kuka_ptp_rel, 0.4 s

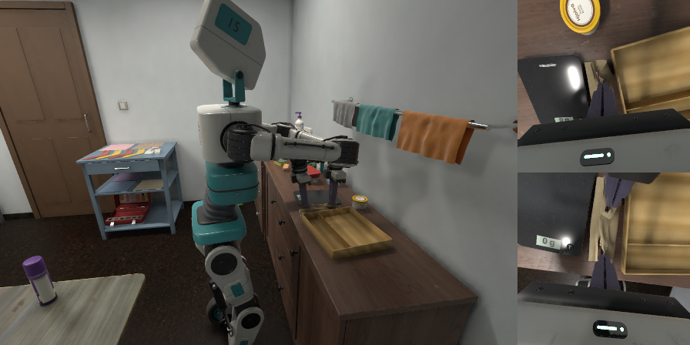R joints 83 13 -104 109 -111 81 -72, 374 -8 56, 17 -3 -98, -14 -99 1, 2. L joints 76 2 -89 65 -103 85 56, 503 -25 58, 0 1 -100, -13 -99 -1, 2. Torso joints 395. Base. Camera -86 -929 588, 24 91 -35, 97 -26 -2

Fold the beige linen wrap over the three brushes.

R: PTP_REL {A1 0.70, A2 3.36, A3 1.61, A4 1.72, A5 3.79, A6 -0.07, A7 -2.57}
R: GRIP(1.4)
L: PTP_REL {A1 1.20, A2 -3.86, A3 0.65, A4 -6.34, A5 0.82, A6 0.54, A7 -2.62}
L: GRIP(4.4)
